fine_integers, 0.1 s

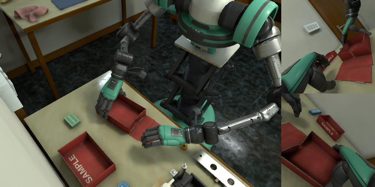R 560 -88 28, 1 1 -100, 98 19 1, 96, tips 15 -25 115, 20 120 115, 4 117 118, -12 115 117, -29 114 96. L 586 142 40, 41 -46 -79, -52 59 -62, 50, tips 15 -15 124, 21 -79 125, 4 -80 125, -12 -80 121, -27 -82 109. Base. Camera 931 392 794, -49 -44 -75, -68 74 1
55995,-8785,2789,-19966,-24247,-155,9600,1470,-2548,11479,2008,11997,11506,387,11687,11834,-1220,11469,11726,-2858,11361,9551,58591,14243,4046,-9879,25875,-8976,4966,1478,-1468,12439,2056,-7903,12500,423,-7965,12500,-1242,-8033,12136,-2724,-8161,10882,0,0,0

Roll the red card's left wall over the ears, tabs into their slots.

55956,-8750,2556,-19919,-24243,-74,9600,1439,-2529,11489,2207,11497,11806,385,11696,11783,-1271,11237,11813,-2852,11354,9557,58806,14481,3234,-9950,25812,-8918,4953,1459,-1459,12441,2058,-7887,12498,421,-8020,12498,-1243,-8018,12134,-2724,-8164,10879,3,-2,1
